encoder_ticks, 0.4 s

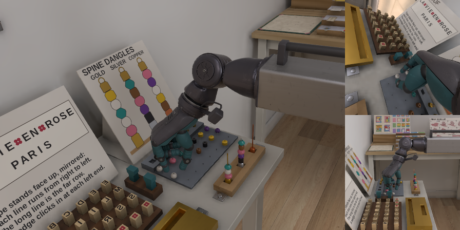R joints -25 91 193 24 -66 -41, 682 390 838, -7 -2 -100, 47 88 -5, 7, tips 15 30 122, 15 66 123, 6 36 87, -9 31 79, -18 32 71. Torso joints 528. Base. Camera 186 635 1300, 76 -39 -51, -51 -85 -11
1761,3086,193,2322,1296,1586,7,15,30,122,15,66,123,6,36,87,-9,31,79,-18,32,71,528,0,0,2048

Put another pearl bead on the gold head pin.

1760,3069,192,2325,1313,1579,7,15,29,122,15,66,122,6,36,87,-9,31,78,-18,32,71,528,0,0,2048
